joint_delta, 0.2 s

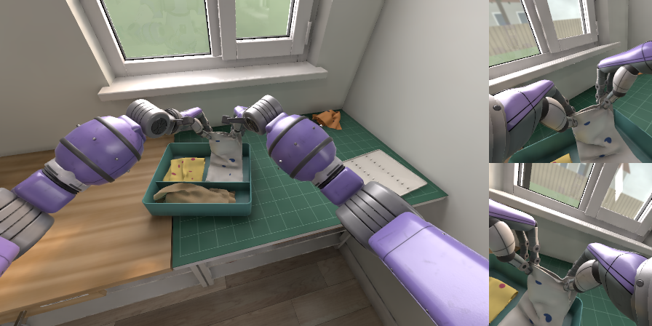R joints 81 7 -49 72 22 -56 46, 688 56 140, 21 31 -93, 96 10 25, 0, tips 14 39 126, 19 53 126, 4 53 126, -13 47 122. L joints 79 39 -51 85 49 -45 40, 674 142 143, 22 -39 -90, -97 4 -25, 0, tips 15 -40 125, 22 -51 126, 6 -51 127, -13 -47 121. Torso joints 430. Base. Head 2 45. Camera 168 3 514, 71 3 -71, 4 -100 0

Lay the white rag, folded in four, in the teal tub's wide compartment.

R506492499470502511491500t503524491i500486495m501494497r500500500 L507488496471511507482500t504466482i496523489m498513493r500500500 E499500
